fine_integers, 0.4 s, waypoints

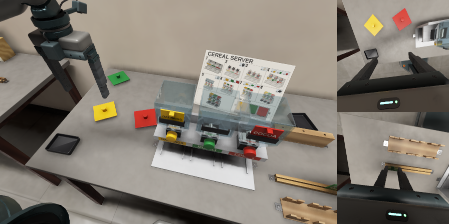R 431 -518 90, 4 0 -100, -1 100 0, 35. L 433 349 318, 0 0 -100, 1 -100 0, 114. Base. Camera 130 19 637, 64 16 -75, 24 -97 0
43134,-51813,9017,-228,30974,-20,3480,43252,34878,31783,-31380,-79,-4,11446,0,0,0

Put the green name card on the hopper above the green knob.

43067,-51921,5679,-228,30976,-20,3480,43272,34870,31764,-31387,-80,-4,11446,11,6,1
